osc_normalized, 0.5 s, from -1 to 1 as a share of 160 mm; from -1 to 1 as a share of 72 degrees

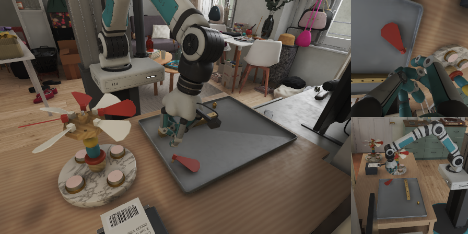R 629 -38 96, -10 -21 -97, -71 -67 22, 25, tips 0 29 98, 18 -6 146, 5 -15 115, -4 -17 113, -18 -6 146. Base. Camera 959 -258 431, -68 47 -56, 55 83 3

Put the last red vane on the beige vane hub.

[0.013, 0.038, -0.211, -0.025, -0.013, -0.063, 0.61, 0.000, 0.000, 0.000, 0.000, 0.000, 0.000, 0.000, 0.000, 0.000, 0.000, 0.000, 0.000, 0.000, 0.000, 0.000, 0.000, 0.000, 0.000]
